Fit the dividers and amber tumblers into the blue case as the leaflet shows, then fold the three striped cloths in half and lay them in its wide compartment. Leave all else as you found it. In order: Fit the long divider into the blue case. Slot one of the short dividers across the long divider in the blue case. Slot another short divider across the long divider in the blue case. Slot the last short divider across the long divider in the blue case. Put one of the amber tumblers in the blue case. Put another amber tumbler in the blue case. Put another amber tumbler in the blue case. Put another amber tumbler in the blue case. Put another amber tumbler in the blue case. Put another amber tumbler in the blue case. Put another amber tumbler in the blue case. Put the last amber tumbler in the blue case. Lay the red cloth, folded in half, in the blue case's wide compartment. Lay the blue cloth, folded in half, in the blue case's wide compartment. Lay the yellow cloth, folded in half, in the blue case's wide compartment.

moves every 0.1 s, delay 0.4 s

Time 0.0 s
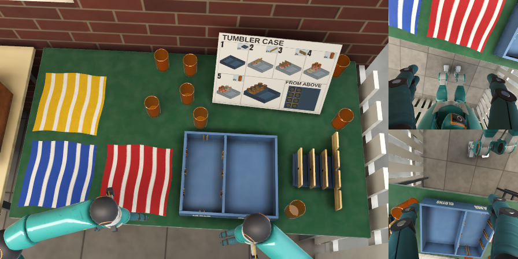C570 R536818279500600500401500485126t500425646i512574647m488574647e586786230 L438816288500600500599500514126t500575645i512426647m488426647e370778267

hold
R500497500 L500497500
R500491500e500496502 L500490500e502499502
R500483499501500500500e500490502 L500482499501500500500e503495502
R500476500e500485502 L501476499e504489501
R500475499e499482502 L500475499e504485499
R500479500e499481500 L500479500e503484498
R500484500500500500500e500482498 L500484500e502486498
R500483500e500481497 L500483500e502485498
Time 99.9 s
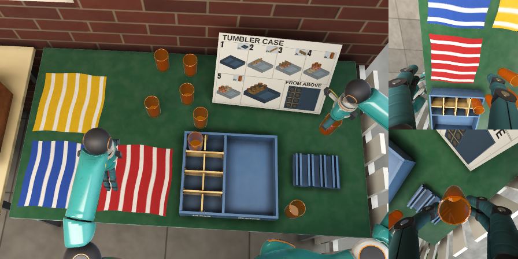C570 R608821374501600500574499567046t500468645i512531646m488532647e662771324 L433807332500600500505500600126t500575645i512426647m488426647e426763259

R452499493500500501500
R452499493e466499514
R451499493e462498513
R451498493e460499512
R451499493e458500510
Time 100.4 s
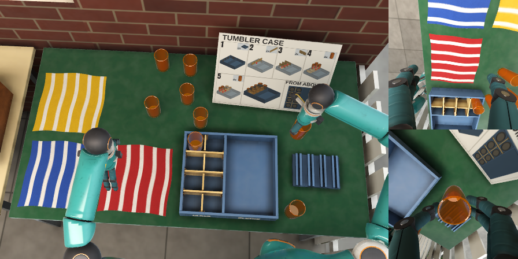C570 R581820370500600500574500567046t500468645i512531646m488532647e645774334 L433807332500600500505500600126t500575645i512426647m488426647e426763259

R452500493e458500507
R452498494
R451501495
R451503496
R451503497
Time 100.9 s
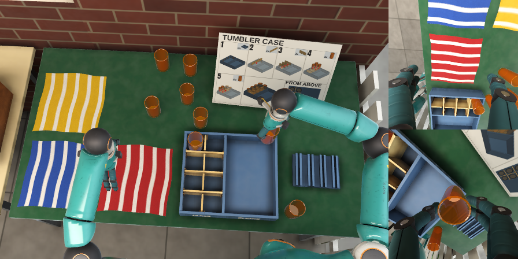C570 R554820366500600500574500567046t500468645i512531646m488532647e623773340 L433807332500600500505500600126t500575645i512426647m488426647e426763259

R452503498
R456505498
R463507499
R473507501
R482506501
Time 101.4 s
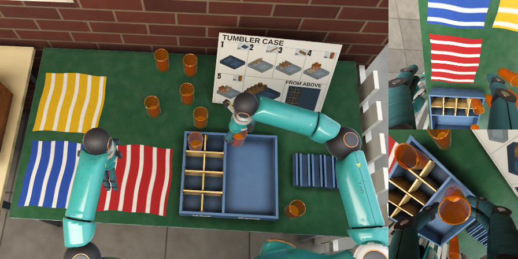C570 R527821364500600499574500567046t500468645i512531646m488532647e596774338 L433807332500600500505500600126t500575645i512426647m488426647e426763259

R491503501
hold
hold
hold
R499501500
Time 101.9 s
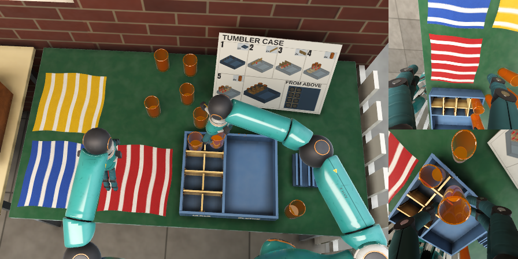C570 R514825364500600499574500567046t500468645i512531646m488532647e581775333 L433807332500600500505500600126t500575645i512426647m488426647e426763259

R498502499
R498502499
R498502500
R499503500
R500505500
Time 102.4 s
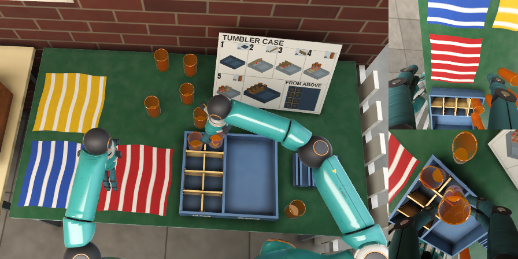C570 R513825364500600500574500567046t500468645i512531646m488532647e581776333 L433807332500600500505500600126t500575645i512426647m488426647e426763259

R500505500
R500505500
R500504500e499499501
R500505500e499499501
R500504500
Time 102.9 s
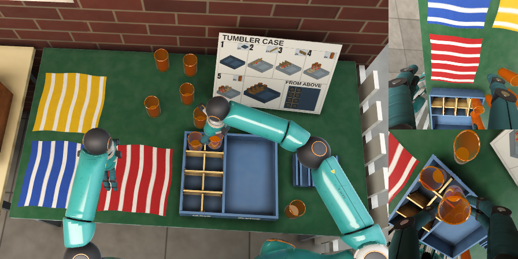C570 R513828364500600500574500567046t500468645i512531646m488532647e580777333 L433807332500600500505500600126t500575645i512426647m488426647e426763259

R500505500
R500505500
R500505500
R500505500
R500505500
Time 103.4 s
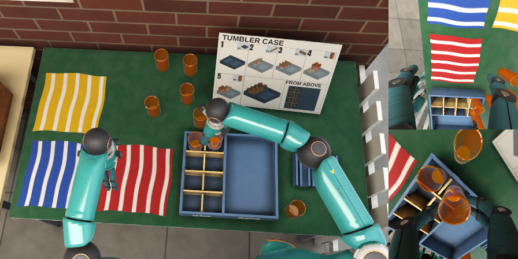C570 R513830364500600500574500567046t500468645i512531646m488532647e581778334 L433807332500600500505500600126t500575645i512426647m488426647e426763259

R500505500
R500505500
R500505499
R500505499
R500505500
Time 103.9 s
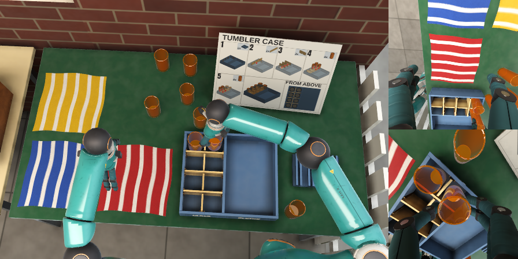C570 R513834364500600500574500567046t500468645i512531646m488532647e581779334 L433807332500600500505500600126t500575645i512426647m488426647e426763259

R500505500
R500505500
R500505500
R500505500
R500505500
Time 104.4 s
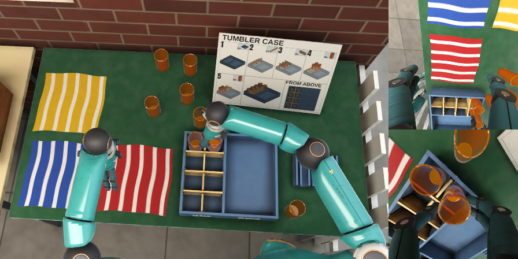C570 R513836364500600500574500567046t500468645i512531646m488532647e581781334 L433807332500600500505500600126t500575645i512426647m488426647e426763259

R500505500
R500505500
R500505500
R500505500
R500504500
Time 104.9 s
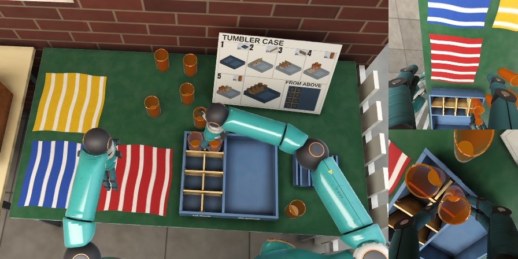C570 R513839364500600500574500567046t500468645i512531646m488532647e581783334 L433807332500600500505500600126t500575645i512426647m488426647e426763259

R500503500
R500503500
R500504500
R500499500
hold
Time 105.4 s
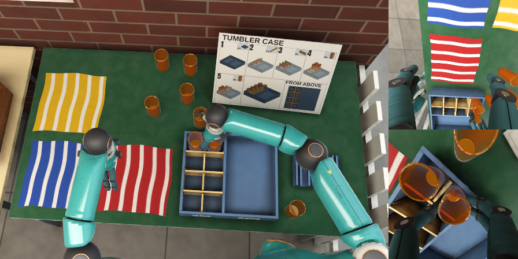C570 R513842364500600500574500567046t500468645i512531646m488532647e581784334 L433807332500600500505500600126t500575645i512426647m488426647e426763259

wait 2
R500500500
hold
Rt500511497i500492498m500491498
Rt500503500i500498500m500498500
Rt500499500i500501500m500501500
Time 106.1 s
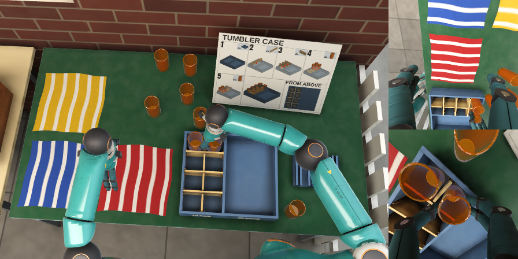C570 R513842364500600500574500567048t500467645i512532646m488532647e581784334 L433807332500600500505500600126t500575645i512426647m488426647e426763259

Rt500498500i500502500m500502500
Rt500497500i500504500m500504500
Rt500495500i500505500m500505500
Rt500491500i500508500m500508500
Rt500493500i500507500
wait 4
R500488500 L500500501501501501500t500494500i500506500m500506500
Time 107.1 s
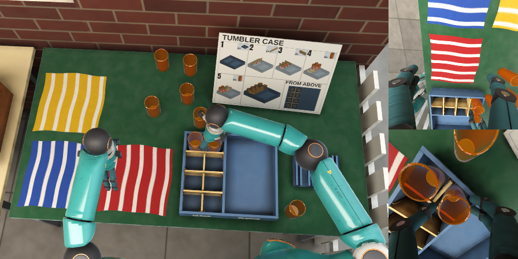C570 R513842364500600500574500567066t500458645i512541647m488541647e581784334 L433807332500600500505500600126t500575645i512426647m488426647e426763259

R501475500500499500500 L500501503501503502500t500488500i500512500m500512500
R505465500500496500500 L500501504502505503500t500488500i500512500m500512500
R510462499500493500500t500496500i500504500m500504500 L500502505502506504500t500490500i500511500m500511500
R517470498500488500500t500494500i500506500m500506500 L500501506502506504500t500493500i500511500m500511500
R523483498500483500500t500494500 L500502506502506504500t500495500i500511500m500511500
R526490498500481499500 L500502506502507504500t500495500i500510500m500510500
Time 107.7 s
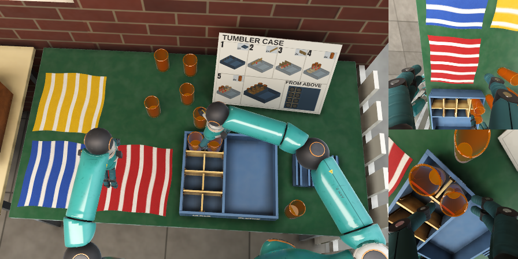C570 R514833364500600500573500569067t500457645i512542647m488542647e582780334 L432807333497600502509499600111t500565646i512437647m488437647e426763259

R525490498500481500500e527493507 L500502506503507504500t500494500i500504500m500504500
R525490497499481500500 L500502506503506503500t500493500i500503500m500503500
R525490497499481500500 L500501505502506503500t500501500i500502500m500502500
R524493498500481500500 L500502506502506504500t500494501i500509500m500509500
R523495498500481500500 L500502506503506504500t500497500i500501500m500501500
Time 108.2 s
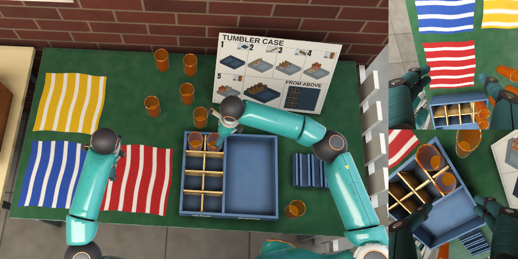C570 R525822363500600501549499587079t500451645i512547647m488547647e595775338 L432808336490599507522496597089t500556646i512450647m488450647e427763260

R522497498499481499500 L500502505503506504500t500494500i500503500m500503500
R521499499499481499500 L499501505502506504500t500498499i500497500m500497500
R520499499500481500500 L500502506502507504500t500500499
R521499499500481500500 L500502506502507504500
R521500499500482500500 L500501505503506504500
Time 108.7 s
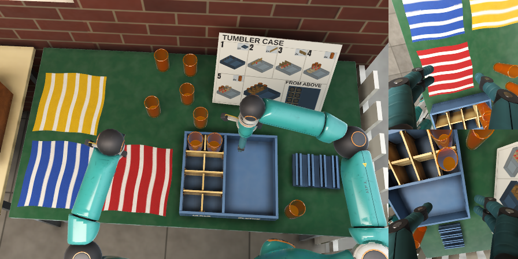C570 R540818362500600500510500599079t500451645i512547647m488547647e609774340 L432809340483598513534493594078t500549646i512455647m488455647e427764260

R520500499500482500500 L500502506503506504500
R520499499500481500500e519497498 L500502506502506504500
R521499499499481500500 L500502506502506504500
R521499499499481500500 L500502505502506503500
R520500499500481499500 L499503505502506503500
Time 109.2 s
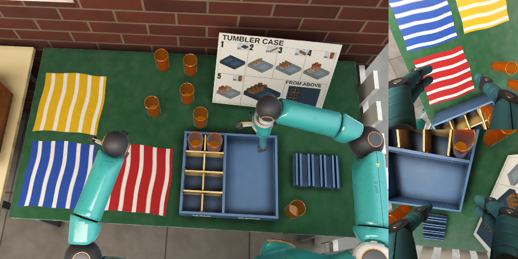C570 R550818361500600501478499598079t500451645i512547647m488547647e620775340 L432810343478596519545492589080t500549645i512453647m488453647e426764260

R520499499500481499500 L499502505503506504500
R520499499500481500500 L500502505503507504500
R521499499500481500500 L500501506503507504500
R521499499500482500500 L500501506502506504500
R520500499499482500500 L499502505502506504500
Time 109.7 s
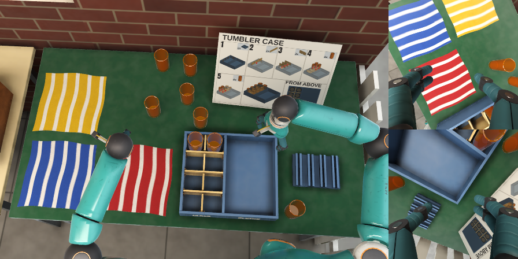C570 R561817361500600500444500583079t500451645i512547647m488547647e631774339 L431811346474593526555492583080t500549645i512453647m488453647e426765259

R520500500500481500500 L499503505502506504500
R521500499500481500500 L499502505503506504500
R521500499500481500500 L500502505503507504500
R521500499500481500500 L500502506502506503500
R521500499499481499500 L499502506502506503500
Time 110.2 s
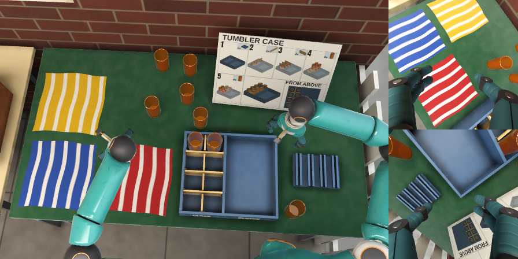C570 R574817360500600501416500555079t500451645i512547647m488547647e641775336 L431812350471589534567493574080t500549645i512453647m488453647e426765259

R520499499499481499500e516497492 L500502506503506504500
R520500499500481500500e517497491 L499502505503506504500
R521500499500481500500e518498490 L499502505502506504500
R521500499500481500500 L500502505502507504500
R520500499500482500500 L500502505502507504500
